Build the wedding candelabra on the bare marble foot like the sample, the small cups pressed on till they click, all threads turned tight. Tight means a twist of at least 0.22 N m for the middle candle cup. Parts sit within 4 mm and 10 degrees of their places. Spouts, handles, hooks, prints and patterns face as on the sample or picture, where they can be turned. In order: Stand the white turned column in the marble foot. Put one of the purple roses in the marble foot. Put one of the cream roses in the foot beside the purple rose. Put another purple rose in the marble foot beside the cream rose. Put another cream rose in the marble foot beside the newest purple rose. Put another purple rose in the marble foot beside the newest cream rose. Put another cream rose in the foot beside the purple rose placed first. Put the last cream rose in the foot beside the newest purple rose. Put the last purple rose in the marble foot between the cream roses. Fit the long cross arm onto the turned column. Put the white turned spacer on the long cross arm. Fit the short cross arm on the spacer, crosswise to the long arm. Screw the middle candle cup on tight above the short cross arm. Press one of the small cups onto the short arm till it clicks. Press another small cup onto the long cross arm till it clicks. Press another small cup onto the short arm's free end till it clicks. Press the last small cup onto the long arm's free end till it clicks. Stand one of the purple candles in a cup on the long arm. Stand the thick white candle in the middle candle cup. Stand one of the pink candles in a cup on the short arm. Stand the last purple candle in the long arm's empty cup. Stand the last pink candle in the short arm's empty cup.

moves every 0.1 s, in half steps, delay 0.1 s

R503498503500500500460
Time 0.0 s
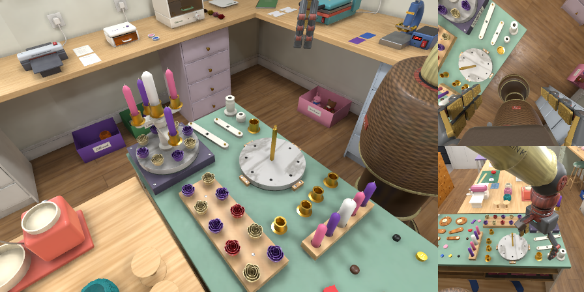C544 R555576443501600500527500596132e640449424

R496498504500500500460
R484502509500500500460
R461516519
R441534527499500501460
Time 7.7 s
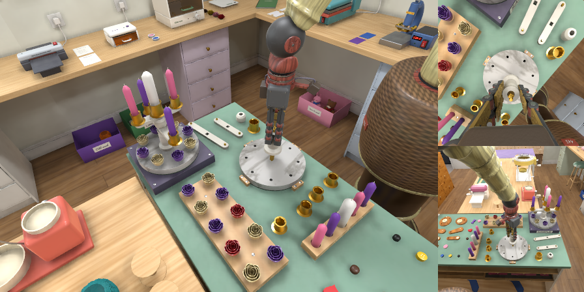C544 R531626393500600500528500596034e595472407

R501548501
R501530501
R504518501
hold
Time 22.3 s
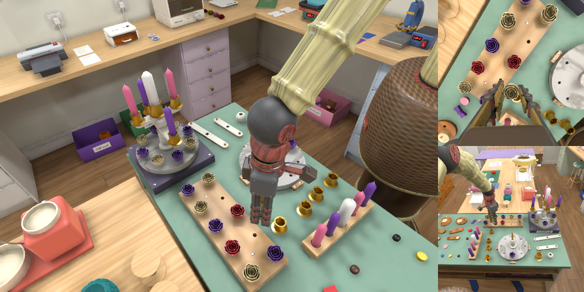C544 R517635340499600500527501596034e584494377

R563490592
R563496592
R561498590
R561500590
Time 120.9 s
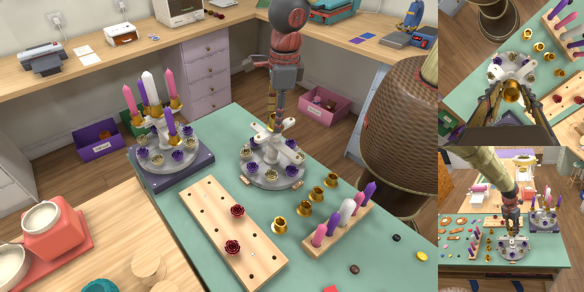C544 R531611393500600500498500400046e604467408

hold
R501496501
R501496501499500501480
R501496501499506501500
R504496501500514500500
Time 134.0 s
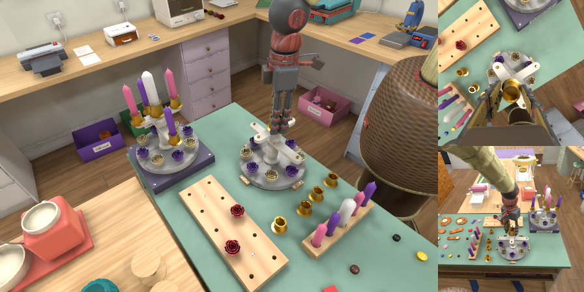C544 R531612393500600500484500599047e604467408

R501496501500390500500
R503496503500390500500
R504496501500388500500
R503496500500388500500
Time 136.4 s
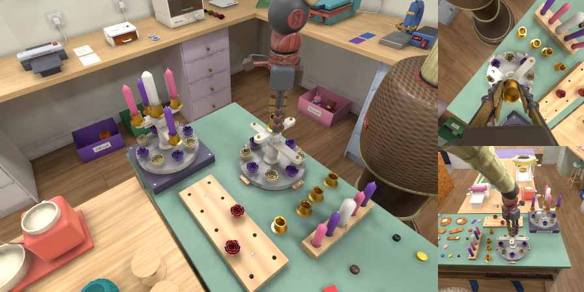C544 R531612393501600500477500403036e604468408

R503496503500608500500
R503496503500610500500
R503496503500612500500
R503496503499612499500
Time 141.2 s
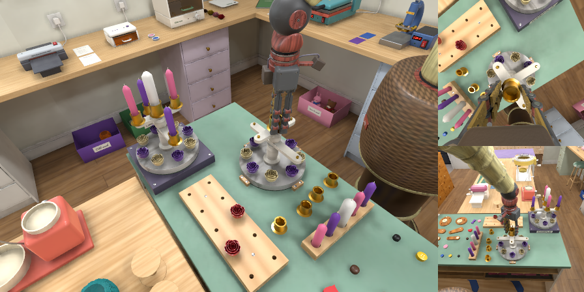C544 R531612393500600500483500599046e604468409

R503498500501388501500
R503498500501388501500
R504496501500390500500
R503496503500390500500
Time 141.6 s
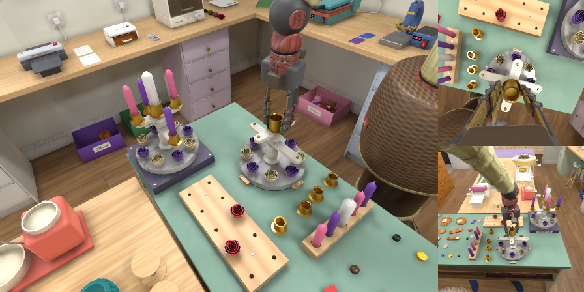C544 R531612393500600500415500553046e604468408

R503496503500390500500
R501496501501390501500
R501496501501388501500
R504496501500388500500
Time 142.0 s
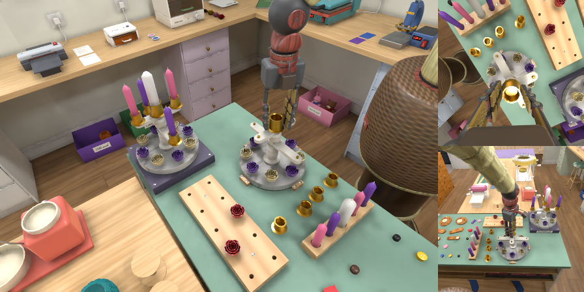C544 R531612393500600500404500474046e604468408

R504496501500394500500
R501496501500416500500
R501498501500444500500
R501498501500472500500
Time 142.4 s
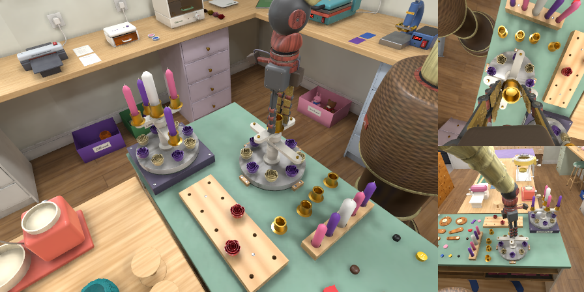C544 R531612393500600500448500414046e604468408

hold
hold
R504496501500506500480
R504496501500514500500
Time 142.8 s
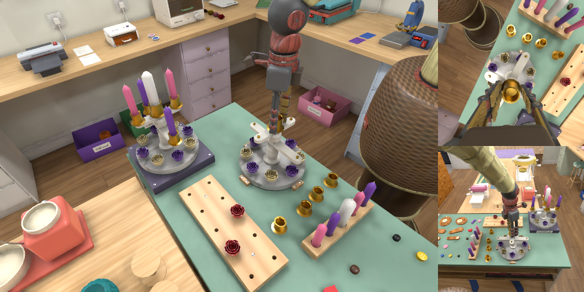C544 R531612393501600500459500409046e603468408

R503496503499532501500
R501496501499552501500
R501496501500574500500
R503496500500594500500
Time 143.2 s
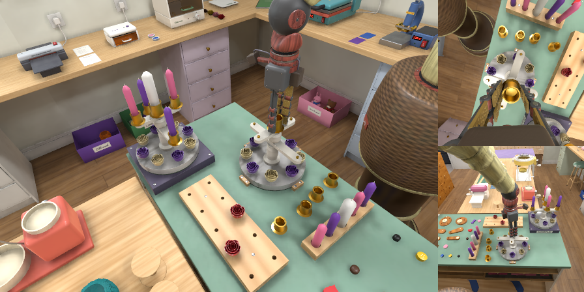C544 R531612393500600500439500421037e604468409

R503498503500604500500
R503498503500606500500
R504498501500606500500
R504498501500606500500
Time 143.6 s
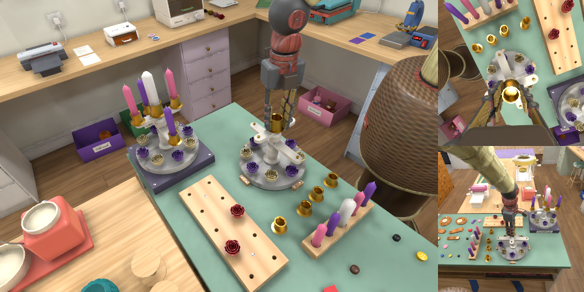C544 R531612393500600500401500483036e604468408

R504498501499606501500
R506498503499606501500
R506498503499606501500
R506498503500606500500
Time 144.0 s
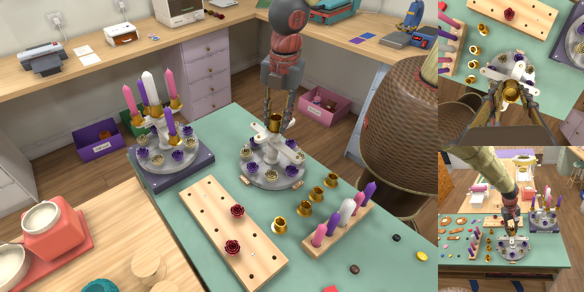C544 R530612393500600500419500559036e604468408

R506498503499606499500
R506498503499602499500
R504498501499588499500
R506498500499572499500
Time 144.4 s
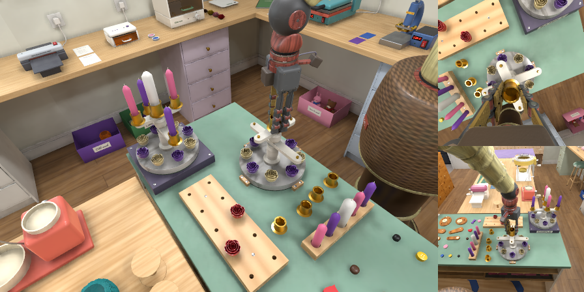C544 R530612393500600500485499599036e604468408

R506498500497564500500
R506496500497564500500
R506496500499564499500
R506496500499562499500
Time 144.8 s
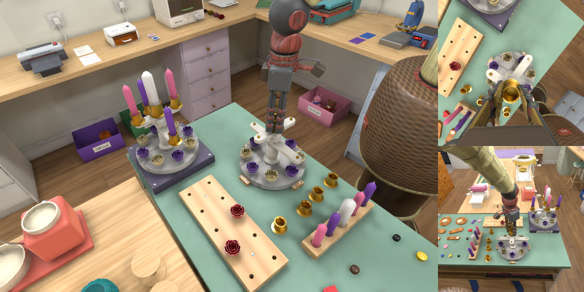C544 R530612393500600501536500593036e604468408

R506496500497562500500
R506496500499562501500
R506496500500548500500
R503496503500482500500
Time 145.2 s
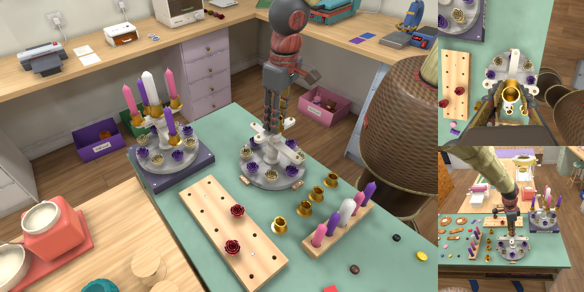C544 R531612393500600501574500567036e604468408

hold
hold
hold
hold
R501496501500506500500
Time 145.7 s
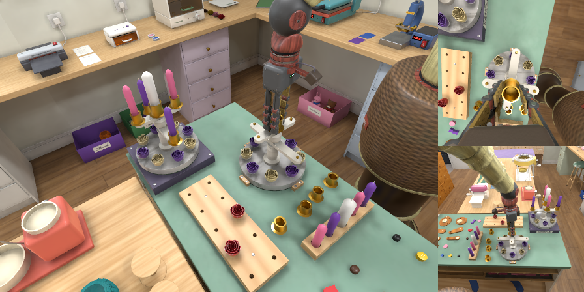C544 R531612393500600501569500572036e604468408

R501496501500514500500
R503496503500518500500
R503496503500518500500
R503496503500520500500
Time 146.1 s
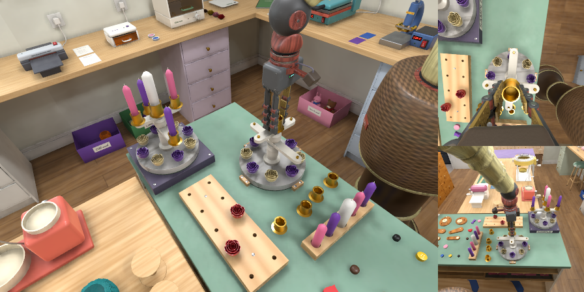C544 R531612393500600501575500566036e604468408

R503496503500520500500
R503496503500514500500
hold
hold
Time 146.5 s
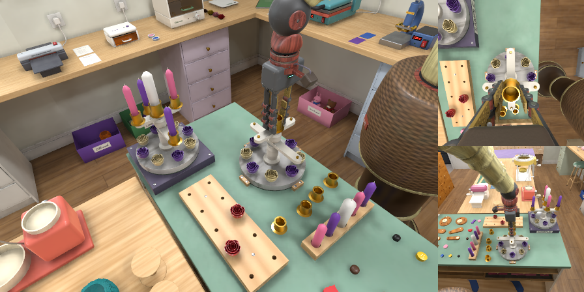C544 R531612393500600501581500558036e604468408

R503496503500504500510
R503494503
hold
hold
R501496501
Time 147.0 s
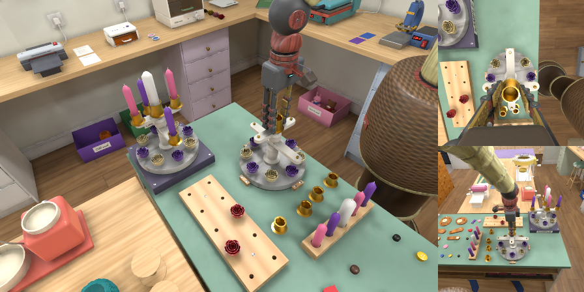C544 R531612393500600501582500557043e604468408

hold
hold
hold
hold
R503482503499500501508
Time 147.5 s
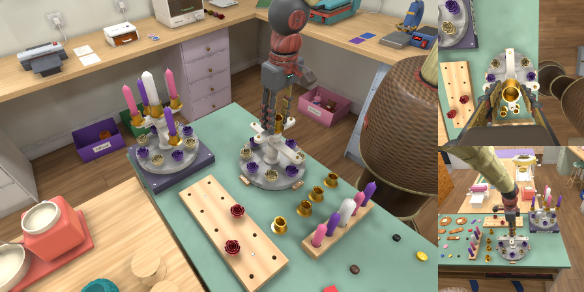C544 R531612393500600501582499557046e604468408

R503468503
R504454501
R504448498500498500500
R508454483500490500500
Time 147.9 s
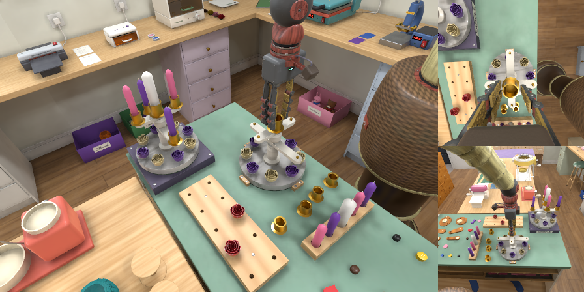C544 R531606393500600500582500557050e607465409

R515470465501480499500
R520484442501470499500
R517496427500466500500
R516510420500464500500
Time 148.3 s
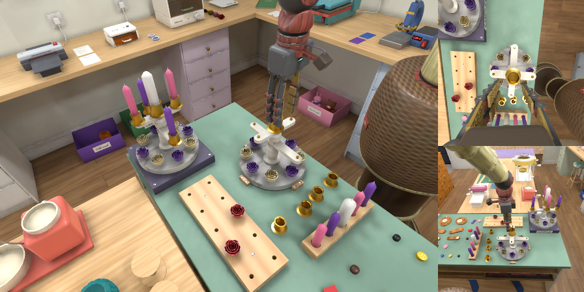C544 R533600386500600501573500568054e611463407

R511518421497464500500
R506526425497464500500
R502532429497464500500
R498540431499464499500
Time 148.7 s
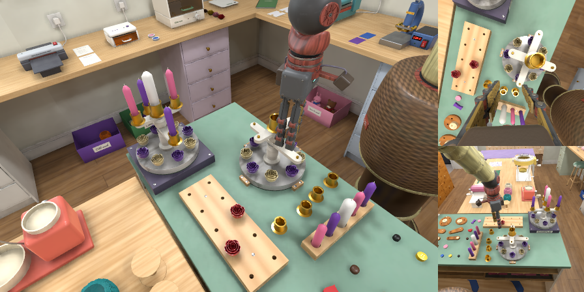C544 R535604368500600501552500585054e609466399

R495544434500464500500
R492548437499464501500
R490550442497464500500
R489556450497464500500
